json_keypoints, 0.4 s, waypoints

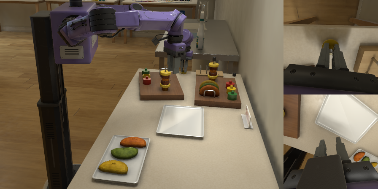R 502 -285 215, 0 0 -100, 47 -88 0, 28. L 639 291 24, 0 0 -100, 94 -34 0, 13. Base. Camera 339 -1600 649, 2 92 -39, 100 -2 1
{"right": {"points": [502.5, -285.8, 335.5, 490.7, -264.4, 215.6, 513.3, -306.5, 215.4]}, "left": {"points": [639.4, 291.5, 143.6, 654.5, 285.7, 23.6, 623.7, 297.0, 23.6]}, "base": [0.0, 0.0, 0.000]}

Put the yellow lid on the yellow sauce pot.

{"right": {"points": [503.3, -285.4, 335.4, 491.5, -264.6, 215.4, 514.1, -306.6, 215.4]}, "left": {"points": [610.8, 270.1, 189.2, 624.1, 265.0, 69.2, 597.0, 275.0, 69.3]}, "base": [0.2, 0.0, -0.001]}
